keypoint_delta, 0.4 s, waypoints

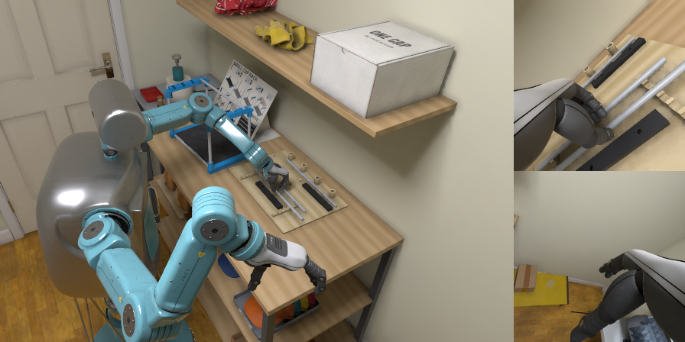R 73 609 441, 9 100 0, 100 -9 -1, 96, tips 15 -12 123, 21 106 124, 4 106 125. L 126 1075 1251, 0 100 0, -86 0 -52, 20, tips 15 -29 124, 21 -64 125, 4 -64 125. Base. Camera 1122, 2 62 78, 100 -4 0

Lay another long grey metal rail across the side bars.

R500500500 L500519500t500500500i500499500m500499500 B500500500
